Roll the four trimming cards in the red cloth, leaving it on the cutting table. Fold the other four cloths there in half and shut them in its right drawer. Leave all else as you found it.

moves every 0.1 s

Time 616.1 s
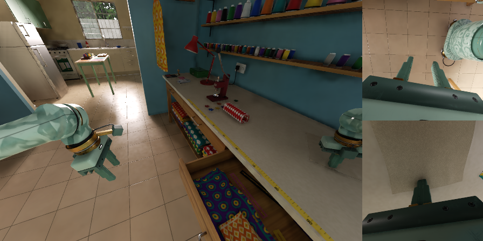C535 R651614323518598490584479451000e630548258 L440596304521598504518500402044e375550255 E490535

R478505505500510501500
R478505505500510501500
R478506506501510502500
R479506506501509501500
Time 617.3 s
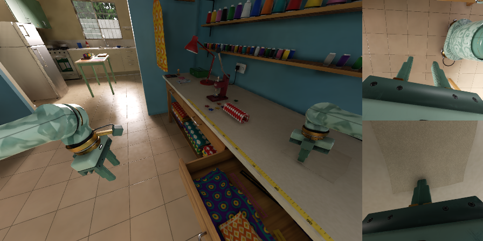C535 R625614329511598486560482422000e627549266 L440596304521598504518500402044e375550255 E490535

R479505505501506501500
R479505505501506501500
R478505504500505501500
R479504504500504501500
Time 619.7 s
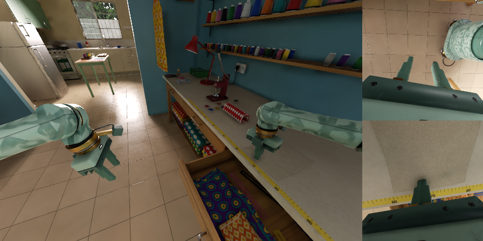C535 R579614331507599489549487414000e617550280 L440596304521598504518500402044e375550255 E490535

R492503497
hold
hold
R501495499
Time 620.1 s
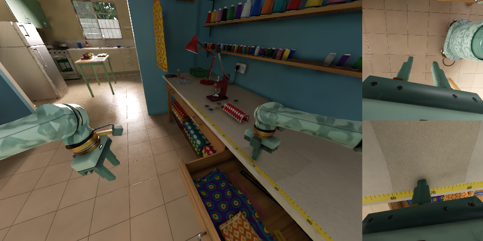C535 R577614331507599489550487414000e617550280 L440596304521598504518500402044e374550255 E490535

R503489497499500501510
R509485495500500501508
R516484492502501500508
R526484489503502500500
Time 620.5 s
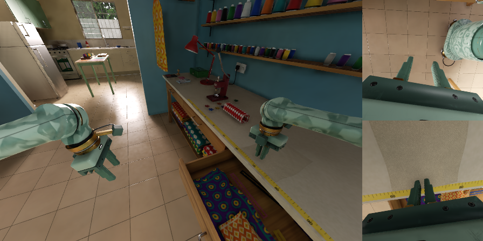C535 R580609329506599489550487414010e620548276 L440596304521598504518500402044e375550254 E490535

R534484486504503500512
R538485483504503500500
R539485482504503500513
R540485482505503500500
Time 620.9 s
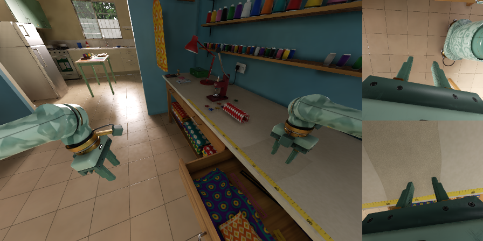C535 R597602322506600496546494411043e629546261 L440596304521598504518500402044e374550255 E490535

R541486481505503500509
R541489481503503500500
R541492480502503500506
R541497479501504501500
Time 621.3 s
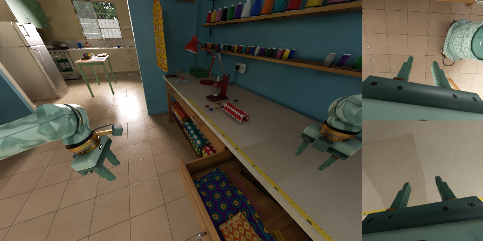C535 R612597315505600501542499409059e634545244 L440596304521598504518500402044e374550255 E490535

R541500478500504501506
R541501478499504501500e503504474
R541502478499503501506e501504476
R542503477500503501500e500502476
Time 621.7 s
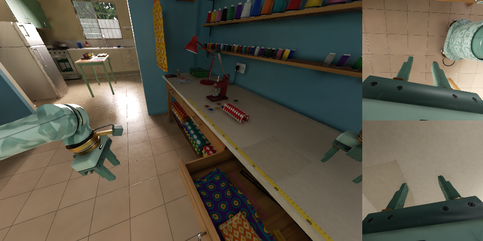C535 R630597306503600501537500407071e635546232 L440596304521598504518500402044e374551255 E490535

R542503477499504500506e500502481
R541502478499504500500
R541502477500504501506
R541503477500504501500
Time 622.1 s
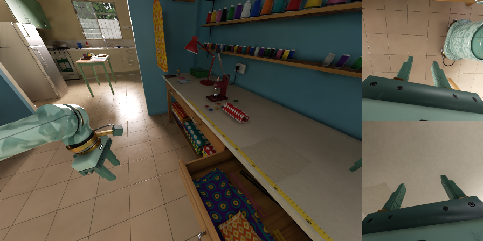C535 R651599296501600500531500405082e635547225 L440597304521598504518500402044e374551255 E490535

R540502479499503501506
R540503479499503501500e499506497
R538504479500503500500
R535506483500503500500
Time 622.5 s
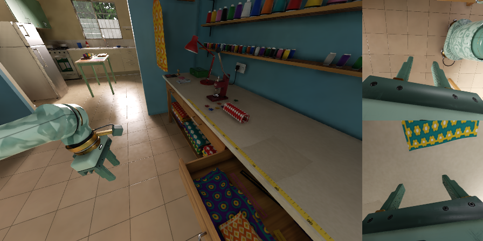C535 R666600287499600499527500404088e635548223 L440596304521598504518500402044e374550255 E490535

R531507486
R527509490
R525511491
R524512492
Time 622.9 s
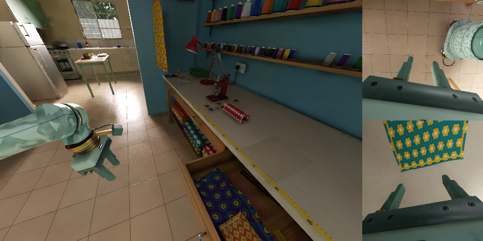C535 R681604281499600499525500403088e635548226 L440596304521598504518500402044e374550255 E490535

R524512493
R524512493
R522511493
R513506496
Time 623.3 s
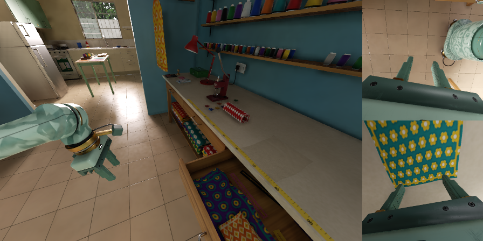C535 R690609278499600499525500403088e635549234 L440596304521598504518500402044e374550254 E490535

hold
R501499500
hold
hold
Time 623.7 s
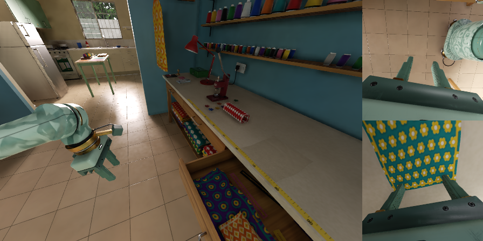C535 R693610277499600499525499403088e635549235 L440596304521598504518500402044e374550255 E490535

hold
hold
R499503500
R499507500
R499508499500501500500
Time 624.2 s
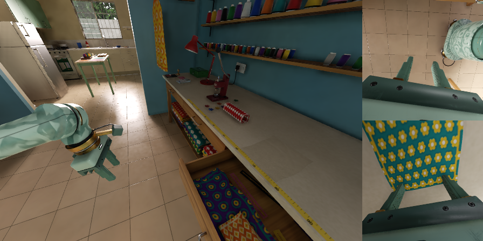C535 R692611278499600499525500403088e635549235 L440596304521598504518500402044e374550255 E490535

R499507499501501499500
R499504499
R499501499500500500500
hold
